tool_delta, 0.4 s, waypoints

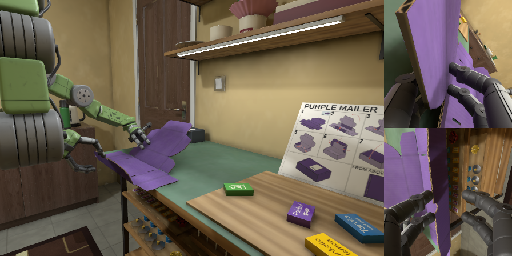R -336 236 730, 59 64 49, -49 77 -41, 39, tips 19 -28 146, 18 28 147, -18 28 146, -18 -28 147. L -211 245 984, 53 29 -79, -39 -74 -54, 0, tips 18 6 145, 18 -7 146, -18 -8 146, -18 5 146. Base. Camera 1136, 0 16 99, 100 -1 0

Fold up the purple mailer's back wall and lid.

R500500500500500500499t500499501i500499500m500499501r500500500 L493528497495504549501t500473482i500541468m500539471r500460468 B500500500
